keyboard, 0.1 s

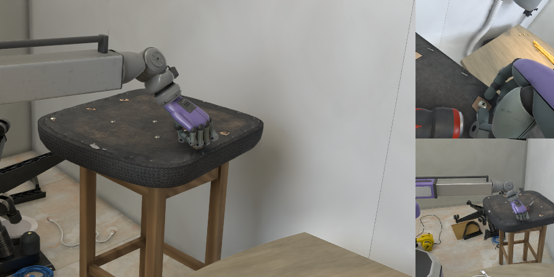R 13 583 1497, 9 98 17, 90 0 -44, 2, tips 18 32 104, 19 63 104, 6 36 87, -8 32 79, -18 33 70. Camera 783, 2 35 94, 100 -7 0

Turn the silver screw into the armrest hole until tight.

> s1 k2 q10
